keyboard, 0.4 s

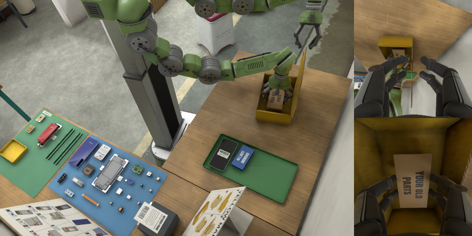R 293 1084 843, -1 100 0, -94 -1 33, 64, tips 18 -39 146, 18 41 146, -18 40 146, -18 -40 146. L 430 911 990, -16 86 -47, 95 0 -32, 29, tips 19 23 147, 18 -23 147, -18 -22 147, -18 23 147. Base. Camera 1128, -14 80 58, 98 17 0

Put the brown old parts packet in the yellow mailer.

R> f25 x15
